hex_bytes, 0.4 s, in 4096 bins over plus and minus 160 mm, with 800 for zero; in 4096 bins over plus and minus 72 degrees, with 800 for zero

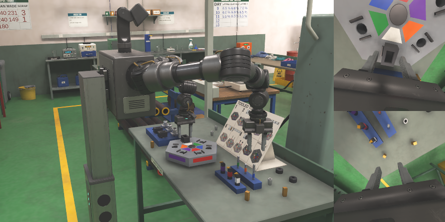R 356 519 1250, 0 100 0, 100 0 -2, 44. L 90 652 1789, 0 100 0, -94 0 -34, 56. Base. Camera 751, -1 27 96, 100 2 0

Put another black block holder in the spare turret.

8008008008008008009994DB90A690806801A7E7C9800800800
